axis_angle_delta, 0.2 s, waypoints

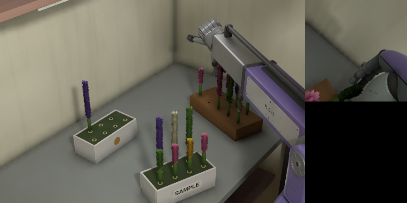R 618 -516 154, 0 0 -100, 0 -100 0, 26, tips 16 27 122, 23 68 123, 6 68 123, -9 32 78, -18 32 70. Camera -139 899 986, 52 -68 -52, -80 -59 -2

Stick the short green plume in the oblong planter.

position: 0.0 0.0 -0.5; gripper: 2.0; thumb: -0.1 0.1 0.0; index: 0.0 -0.2 0.0; middle: 0.0 -0.2 0.0; ring: 0.0 -0.1 0.0; little: 0.1 0.0 0.1
